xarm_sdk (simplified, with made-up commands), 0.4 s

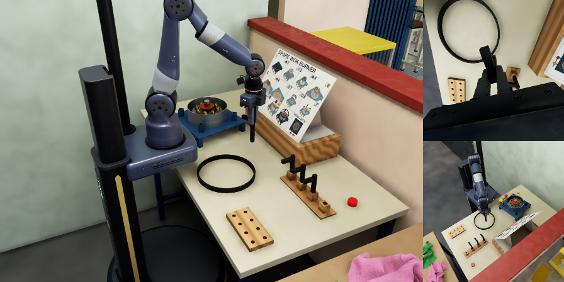R 367 -165 248, 0 -2 -100, 93 37 -1, 14. Base. Camera -369 -1248 965, 39 76 -53, 88 -47 -2
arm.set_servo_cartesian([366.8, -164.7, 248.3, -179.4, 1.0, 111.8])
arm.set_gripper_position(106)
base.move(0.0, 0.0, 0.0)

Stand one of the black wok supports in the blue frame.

arm.set_servo_cartesian([342.1, -72.3, 240.8, -179.4, 0.7, 94.9])
arm.set_gripper_position(3)
base.move(0.1, 0.0, 0.0)
